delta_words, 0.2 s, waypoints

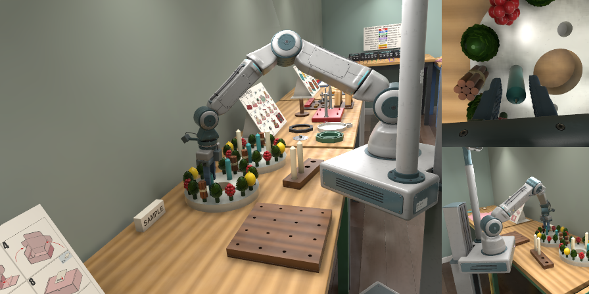R -97 466 1084, -7 100 3, 35 -1 93, 33. Base. Camera 559, -4 31 95, 99 12 0

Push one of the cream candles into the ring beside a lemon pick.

R up 13 B500500500
